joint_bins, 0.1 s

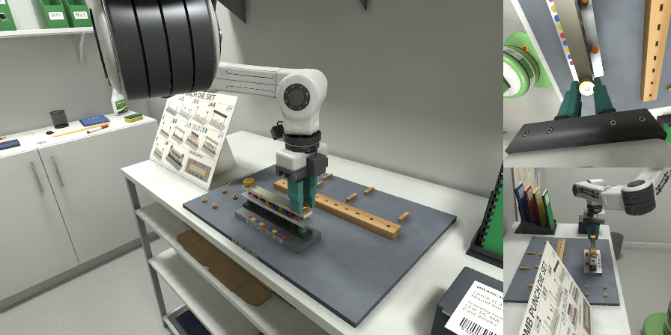R joints -72 83 106 134 -74 -83 30, 597 33 113, 0 0 -100, 100 -6 0, 25. Torso joints 481. Base. Camera 169 -333 443, 58 71 -40, 75 -66 -7

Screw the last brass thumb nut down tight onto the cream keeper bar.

128 129 128 128 128 129 135 0 128 128 128 128
